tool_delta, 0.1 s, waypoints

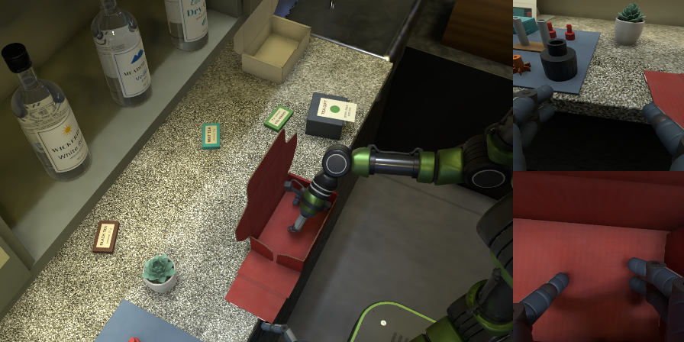R 108 1265 745, -31 94 15, 31 -5 95, 66, tips 0 -42 146, 12 40 147, -12 42 147. L 2 1252 373, -86 37 34, 38 3 93, 99, tips 0 59 145, 12 -57 147, -12 -57 147. Base. Camera 1287, 0 82 58, 100 0 0

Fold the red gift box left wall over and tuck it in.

R496499508498499500507t500492500i500500500m500498500 L500500501499499500501t500500500i500500500m500500500 B500501500
